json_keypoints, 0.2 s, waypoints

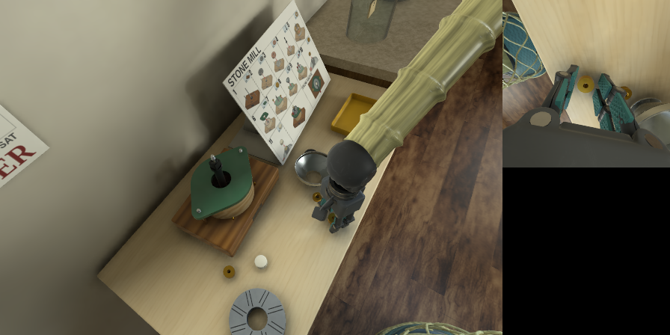R 588 -129 23, 0 0 -100, 87 -49 1, 37. Camera 526 183 675, 41 -41 -82, -80 -58 -12
{"arm": {"points": [587.2, -128.1, 143.0, 562.8, -114.5, 22.8, 612.7, -142.5, 23.2]}}

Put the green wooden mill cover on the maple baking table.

{"arm": {"points": [589.2, -127.3, 164.0, 565.3, -112.0, 43.9, 614.1, -141.9, 44.0]}}
